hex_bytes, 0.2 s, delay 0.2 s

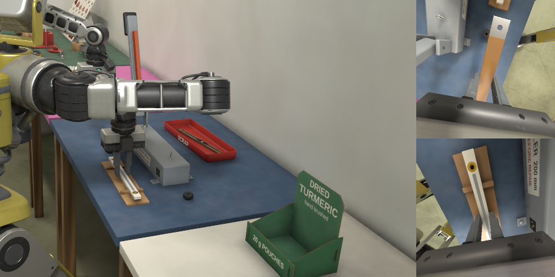R -191 613 1354, 0 100 0, 92 0 40, 17. L -316 499 1623, -1 100 0, -90 -1 -43, 26. Base. Camera 640, 3 35 94, 100 -8 0

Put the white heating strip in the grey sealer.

8588726F0800800800E5B800800800800800800CD9800800800
